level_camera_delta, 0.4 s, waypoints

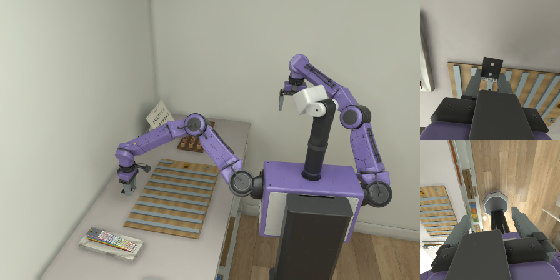R 386 729 1431, 0 100 0, 100 0 -9, 94. L -351 1051 1224, -2 100 1, 28 -1 96, 39. Base. Camera 1998, 1 54 84, 100 -1 0

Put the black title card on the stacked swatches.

R500500500500500500500 L432500343498503498494 B500500500
